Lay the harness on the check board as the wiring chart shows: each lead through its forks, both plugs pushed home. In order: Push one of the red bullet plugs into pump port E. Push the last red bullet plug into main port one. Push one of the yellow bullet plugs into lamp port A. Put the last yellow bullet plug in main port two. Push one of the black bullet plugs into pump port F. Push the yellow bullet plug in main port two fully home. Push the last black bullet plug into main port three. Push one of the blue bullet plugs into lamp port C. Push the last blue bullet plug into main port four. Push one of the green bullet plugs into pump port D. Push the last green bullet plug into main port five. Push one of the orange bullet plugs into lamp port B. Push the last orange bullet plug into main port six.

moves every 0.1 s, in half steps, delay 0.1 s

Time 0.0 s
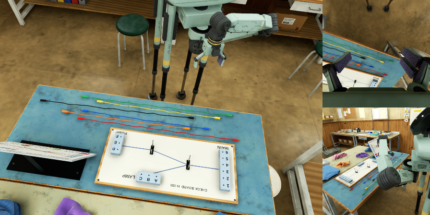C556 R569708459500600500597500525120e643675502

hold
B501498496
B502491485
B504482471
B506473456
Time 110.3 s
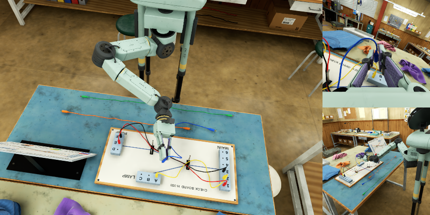C556 R515724340499505400405469499010e444690447

R437516476503564469500
R442528488500564472500e547544441
R445540496500566474500e559536439
R456548500495560481500e561540442
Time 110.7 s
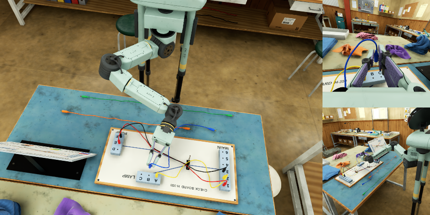C556 R500728335453513413412491546010e455700432

R467550504490552490500e561546448
R480554504487536497500
R494552502490520503500
R501538502
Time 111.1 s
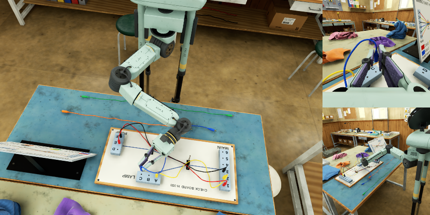C556 R494738335430512429429500570010e463707425

R503522500500500500500
R500510500502496499500
hold
hold
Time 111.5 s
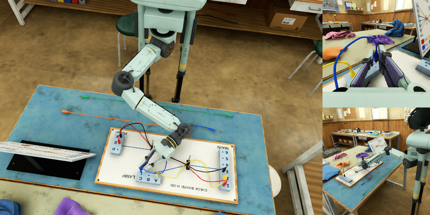C556 R494743335429510431430500572010e465711424

R502500499
hold
hold
R502506499
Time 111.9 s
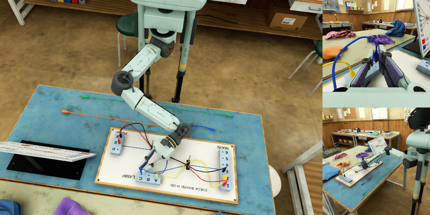C556 R494743335429511430430500571010e465711424

R502512499
R502514499
R500514500
R500512500
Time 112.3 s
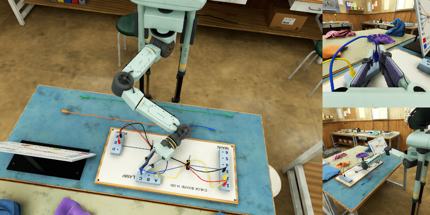C556 R495746335429510430430500571010e465712423

R500512500
R500514500
R500518500
R500522500
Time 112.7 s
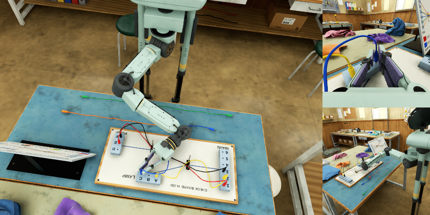C556 R494747335429510431430500572010e466713423

R500524500
R502528499
R502530499
hold
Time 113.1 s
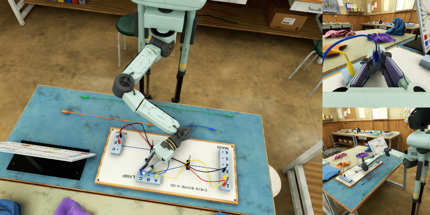C556 R495750335429509430430501572010e466715423

hold
R500510500
R500498500
R500496500
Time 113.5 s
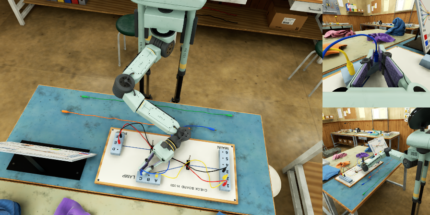C556 R495750335429508430430501572010e466715423

hold
hold
R501496502500500500510
R501496502500500500506
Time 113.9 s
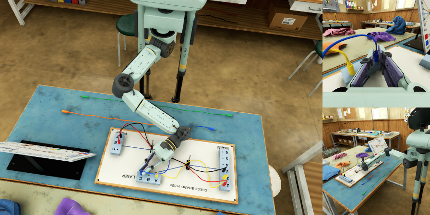C556 R494750335429511430430500571010e465714423

hold
hold
R506490508500498500500
R519472520499494498500
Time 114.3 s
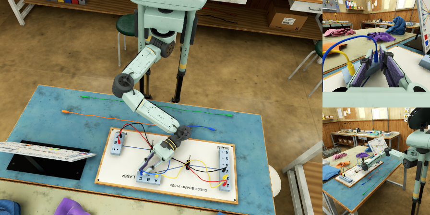C556 R495749335429511430430500571017e465714423

R535448534496482495500
R546426540497468490500
R544420544502456480500e427440559
R537432549510450468500
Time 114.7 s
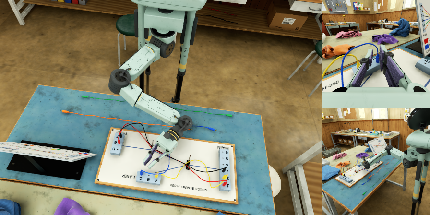C556 R503737343443513419419505558017e456704431

R532454552520452461500
R530472556528460455500
R535486559535470451500
R543498560543480452500
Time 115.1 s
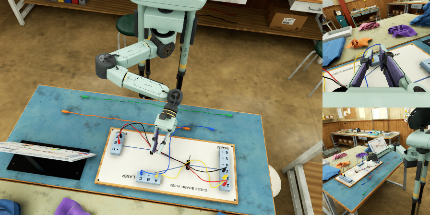C556 R509728354477538410409524534017e440703447

R552504561549492453500
R560504565552504456500e513500481
R569504565551514458500e533492461
R573504564551522464500
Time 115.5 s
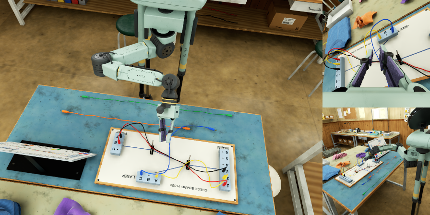C556 R520728367498570428419540542017e441703445

R577506564552530466533
R583508561549536471500
R589512559545542473500e573484438
R594514555541548477500e573456451
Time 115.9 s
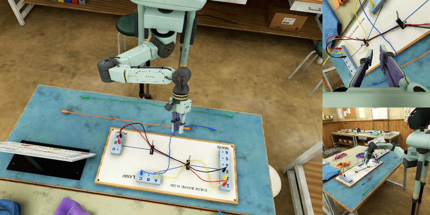C556 R537730380504590456442538572024e455702432

R593516551536550481500e574454458
R594516550535552482500e580474456
R596520546533554486500
R595522541528556490500
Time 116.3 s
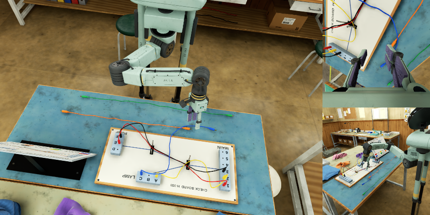C556 R554732390504597477472524593050e466695425

R591522539526554494500
R579524534522550498500e575500472
R564530528517542499500e563502480
R546534519513530500500e543508486
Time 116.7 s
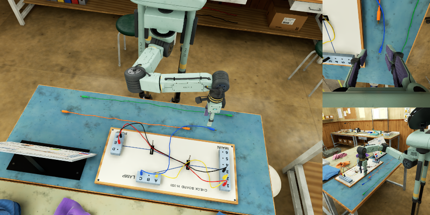C556 R573737398503600494512506599050e484695417

R524532511507516499500
R508522504
R500514500
R499506498
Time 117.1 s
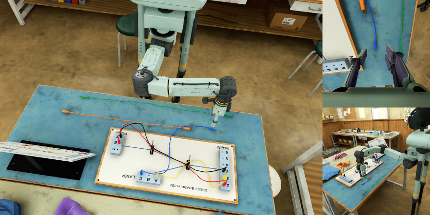C556 R579744401502600500526500597050e490698415

hold
hold
R496528501499504496469
R494558502497510490500
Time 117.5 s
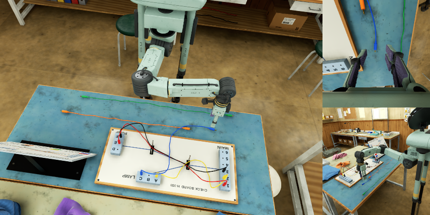C556 R579745401503600499526500597050e489699415

R494574502496512488500e463540505
R496570501497510490500
R497554500
R500536500
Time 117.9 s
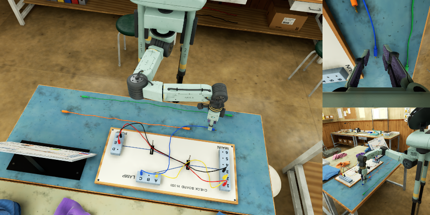C556 R578759401510599497533500594027e483708416

R500520500
hold
R500502500
R500502500500500500481
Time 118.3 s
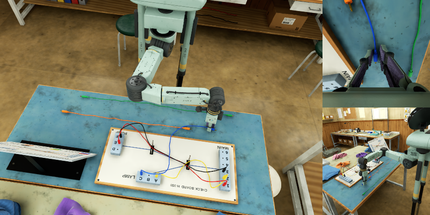C556 R578763401510599497533500594019e483709416

hold
hold
hold
hold
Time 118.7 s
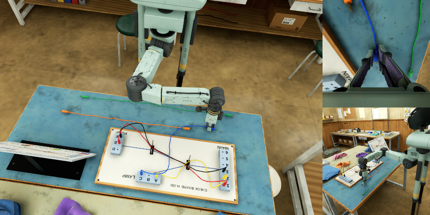C556 R578763401510599497533500594011e483709416

hold
hold
hold
hold
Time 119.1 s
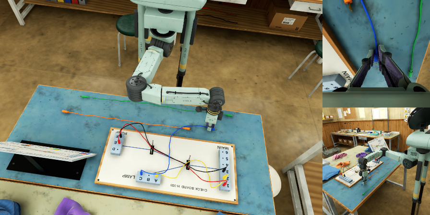C556 R578763401510599497533500594011e483709416

hold
R504474499494494499500
R513444500490488500500
R535416502484480500500e533448496
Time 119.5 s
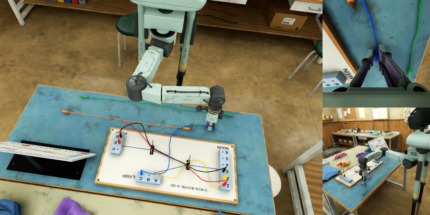C556 R579757401510599494529503596010e484706416

R559402503482476499500e555436494
R574398502482474499500e569436496
R582392503479472499500e577436500
R581392504479472499500e576438505
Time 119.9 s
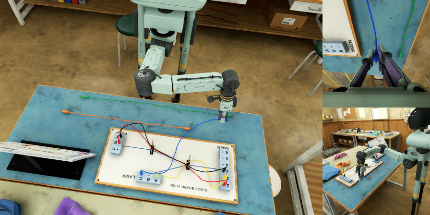C556 R591739401512598484513514598010e493696415

R582390503477472498500e576438511
R584392502477472498500e575440516
R585396493476472499500
R585428459472478494500e570480510
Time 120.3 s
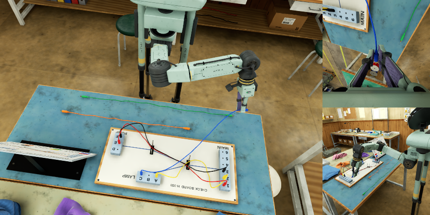C556 R611713402518594471491531595010e513681418

R587466419468486490500e563516498
R584500394466492486500
R581520396467494488500
R561564435476496496500
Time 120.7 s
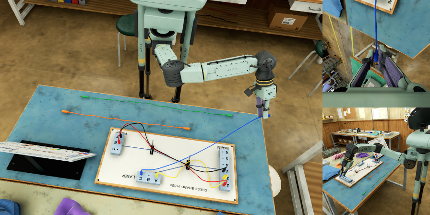C556 R629710383527584453487552585010e526684418

R541610474484498505500e528546490
R527638499489500509500e525550490
R519642505492500512500e525550493
R513644507492500512500e525558493
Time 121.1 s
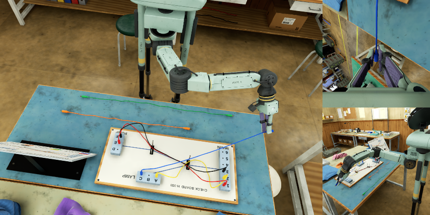C556 R636735380522581445483558579010e532694416

R502632509492496512500e512550493
R470572524505476509500
R441510538518456506500
R423464545528446503500
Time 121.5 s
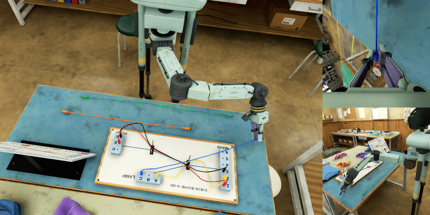C556 R631751385525583450466556576010e525701413

R424454543529446504500
R431448530515448506500
R442446511497452505500e424486505
R465446485471460503500e441470509
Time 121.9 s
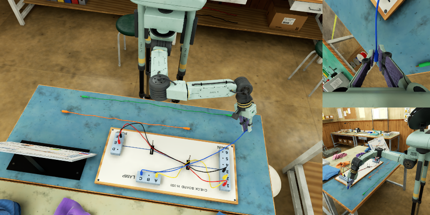C556 R617741391537588470438547563010e505700412

R484450461453468502500
R479454445445476506500
R459458433444484510500
R431464425451494516500
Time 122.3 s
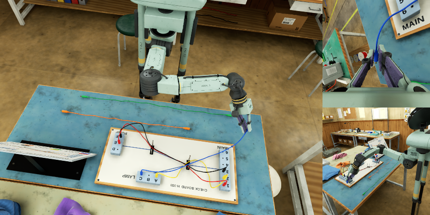C556 R613733382541577450428560534010e499695414

R410472418460502524500e451460522
R399478414464506529500e452454526
R401480416463506530500e454480519
R415490427459500528500e456512510
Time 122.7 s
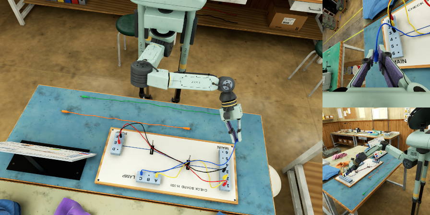C556 R591726363526563427416552515010e486687419

R437504438456492528500e459518507
R466520458453480528500e469514507
R494532477450470527500e475516505
R506540488449466526500
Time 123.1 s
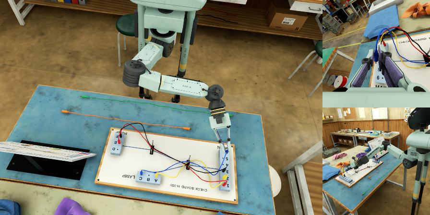C556 R583729353526541412407535489010e479690421

R507542489449464526500
R507536489456468522500
R507532492462472520500
R506534495470478517500
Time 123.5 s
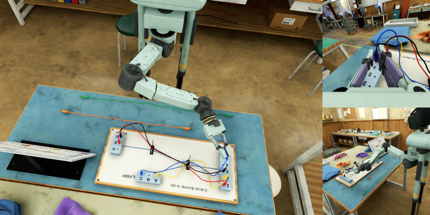C556 R584737351540519410408513462010e475696421

R502534496479486512500
R500526497489492506500
R500516500
R500506500
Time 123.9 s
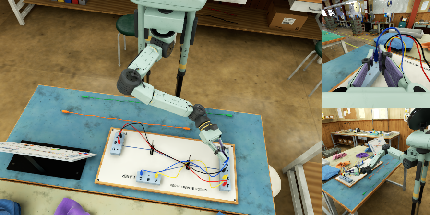C556 R585743350547511413412500452010e473703420

hold
hold
R502510499
R500518497
R499520498499500498500
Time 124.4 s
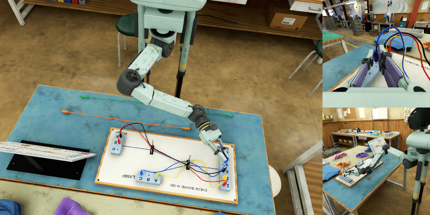C556 R585744350547511413412500452010e473704420

R499516498
R500512500
R500510500
R501514502
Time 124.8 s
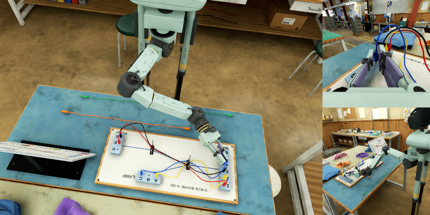C556 R585747350547510412412500453010e473708419

R501518502
R501522502e507504497
R501526502e507506497
R501530502e503510497
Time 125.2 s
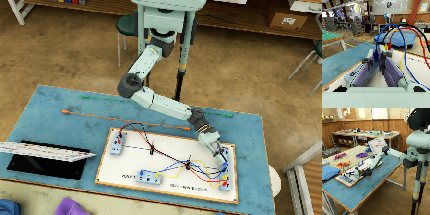C556 R584749350547508412412500453010e474709419

R502532499e502514499
hold
R502526499
hold
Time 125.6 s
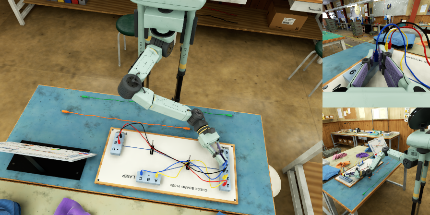C556 R585750350547507412412500453010e474711419

hold
R500510500
R500496500
R501494502
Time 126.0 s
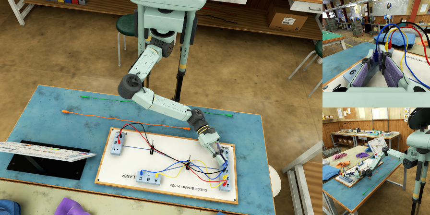C556 R585750350547508412412500453010e474710419

R501494502
hold
hold
R500504503
R501514504
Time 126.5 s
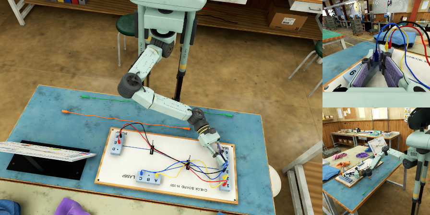C556 R585750350547511412412500453010e474708419

R501522504
R501528504
R501528502
R501528502
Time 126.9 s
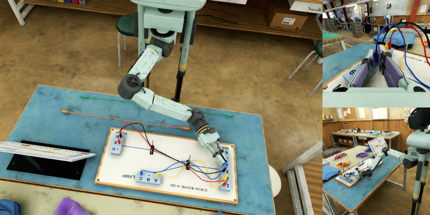C556 R585750350547507412412500453010e474711419

hold
hold
R501514502
R501502502
R501500502
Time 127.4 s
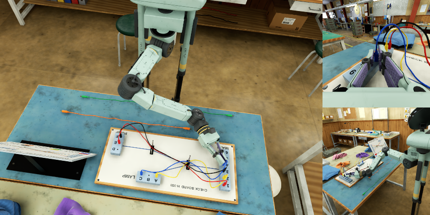C556 R585750350547508412412500453010e474711419

hold
hold
R501500504501500502510
R501500504501500502506
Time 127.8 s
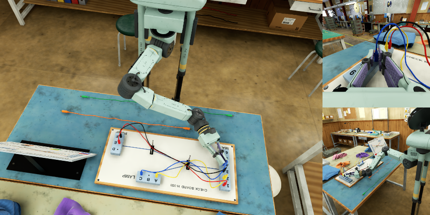C556 R585750350547510412412500453012e474709419

hold
hold
R496494508500498497500
R493476526499496493500
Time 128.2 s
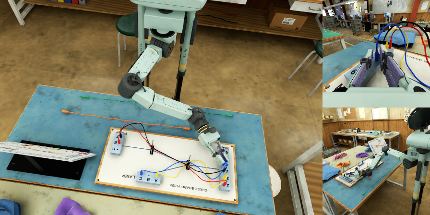C556 R585749351548510413412500452017e473708419

R482448541501490486500
R468420546504484479500
R448404547505480478500e406460566
R430402547508476481500
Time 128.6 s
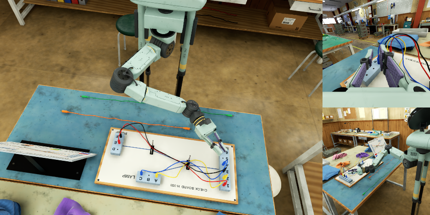C556 R578735360557505418418512444017e459703428

R411412549511472488500
R396434553514468499500
R387454558515468506500
R383468562517468512500
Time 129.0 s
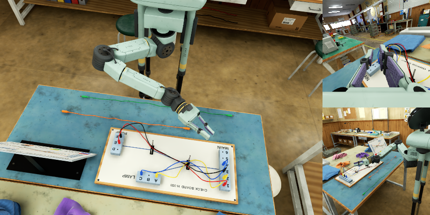C556 R558720371572511432431521430017e437692456

R380476564515468516500
R384484566514470520500
R379490567512470521500
R382492567509470524500
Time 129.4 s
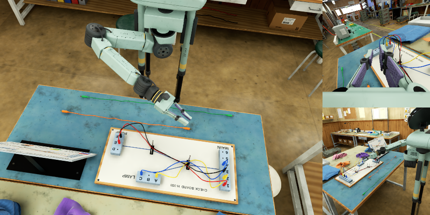C556 R536717384581526448443520421017e428688479

R379496567507472525500
R379502570506472526500e498492584
R379506570504474527500e504490574
R377510571503474529500e506490567
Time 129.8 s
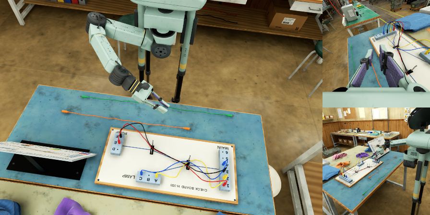C556 R511716398584543466456515412017e425687500

R380512569503476529533e508488555
R379516567502478532500e512484550
R378520565502478534500e508494542
R378522563502480534500e502512534
